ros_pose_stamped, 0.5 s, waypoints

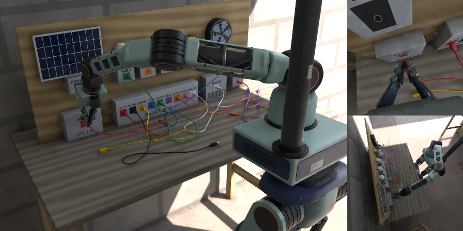R 646 397 93, 49 0 -87, -2 -100 -1, 11. Base. Camera -566 803 684, 75 -50 -43, -56 -83 -3
pose: {position: {x: 0.6458, y: 0.3967, z: 0.0925}, orientation: {x: -0.968, y: 0.011, z: -0.251, w: 0.002}}
gripper: {position: 0.0108}
base: {forward: 0.0000, left: 0.0000, turn_left: 0.000}

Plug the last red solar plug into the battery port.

pose: {position: {x: 0.6569, y: 0.3961, z: 0.0801}, orientation: {x: -0.968, y: 0.011, z: -0.251, w: 0.002}}
gripper: {position: 0.0000}
base: {forward: 0.0001, left: 0.0000, turn_left: 0.000}
